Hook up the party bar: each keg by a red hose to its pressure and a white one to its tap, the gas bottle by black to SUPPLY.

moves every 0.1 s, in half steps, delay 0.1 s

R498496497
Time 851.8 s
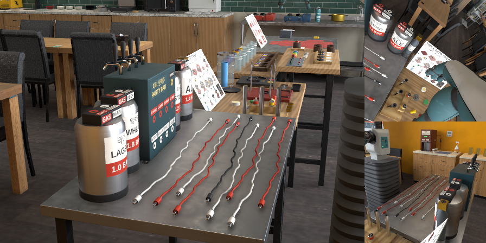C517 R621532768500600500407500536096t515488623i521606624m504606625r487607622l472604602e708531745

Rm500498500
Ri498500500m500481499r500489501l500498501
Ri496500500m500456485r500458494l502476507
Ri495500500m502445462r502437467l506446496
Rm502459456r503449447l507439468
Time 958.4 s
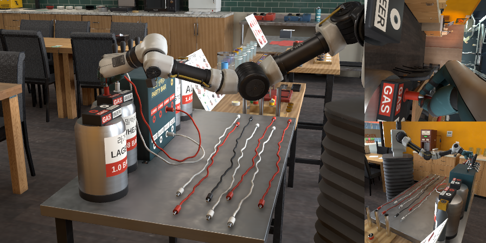C517 R436583616464563569408489462000t511536625i516553626m506545564r490542557l478541552e550577596

Rt504494500i499511499m500499506r500499505l501498507
Rt505496500i499512500m500500502r500500502
Rt504498500i499505501m500500502r500500502l500500502
Rt504499499m500500502r500500502l500500501
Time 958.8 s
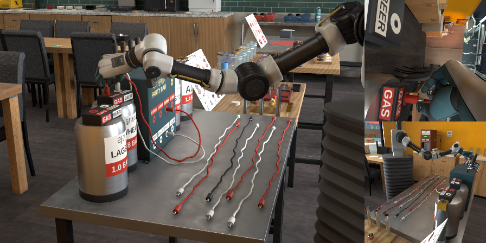C517 R435583615464564568408490461010t514528625i516564625m506544571r490541563l479539559e550577596

R505496497t503499499i500501500m500500502
R513488479m500500502r500500502
R521476459497500502500m500500502
R535472448485502510500t499500501r500499501
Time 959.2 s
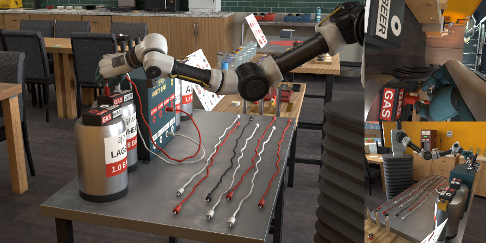C517 R437582612464564568408489461012t517527624i516565625m506544573r490541565l479539559e551578594

R550480445469504518500t498501501
R571506452457506522500
R590530461448508520500
R597556469446508512500
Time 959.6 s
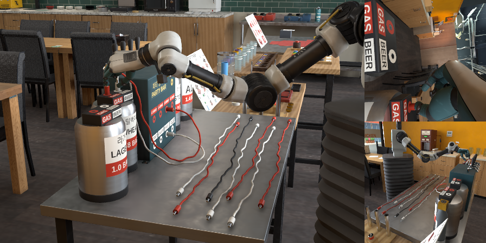C517 R449582601457574552410469470012t515528625i516566625m506543574r490540566l479539559e562592598

R598572470444506506500
R594584471446504498500
R586590474447504492500
R581598477445504486500
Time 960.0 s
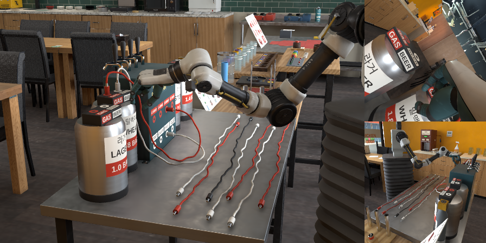C517 R468598593456587521410457489011t515528625i516566625m506543574r490540566l479539559e581605611

R578600479446504484500
R574600481446504481500
R573600483445506479500
R566598484446510476500
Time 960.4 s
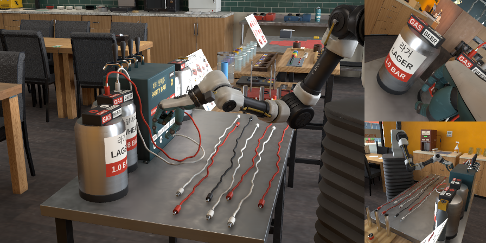C517 R485621587467593485406468507011t515528625i516566625m506543574r490540566l479539559e597608624

R560596489447512475500
R548586492451516477500
R535574495456516481500
R522556497467514486500
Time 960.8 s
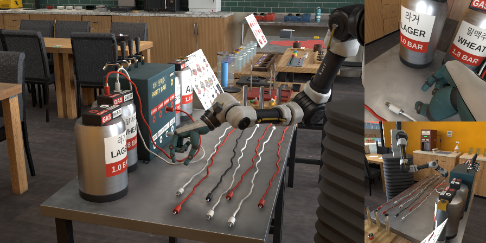C517 R497640584479586453404490525011t515528625i516566625m506543574r490540566l479539559e607608629

R512534499479510490500
R504514499
hold
R502498499500500500500
